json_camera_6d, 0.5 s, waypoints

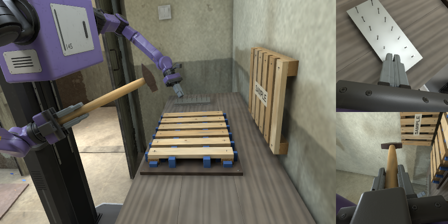R -262 -3 643, 89 -45 4, 43 87 25, 25. L 71 -97 1186, 45 87 -19, -79 29 -54, 2. Base. Camera 1193, -10 -93 -36
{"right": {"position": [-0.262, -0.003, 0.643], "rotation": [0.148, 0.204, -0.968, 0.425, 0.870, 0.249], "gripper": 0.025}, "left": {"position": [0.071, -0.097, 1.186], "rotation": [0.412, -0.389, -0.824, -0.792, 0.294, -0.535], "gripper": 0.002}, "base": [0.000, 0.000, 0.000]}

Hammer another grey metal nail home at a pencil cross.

{"right": {"position": [-0.262, -0.004, 0.643], "rotation": [0.145, 0.206, -0.968, 0.445, 0.860, 0.250], "gripper": 0.000}, "left": {"position": [0.075, -0.089, 1.184], "rotation": [0.382, -0.449, -0.808, -0.793, 0.290, -0.536], "gripper": 0.003}, "base": [0.000, 0.000, 0.000]}
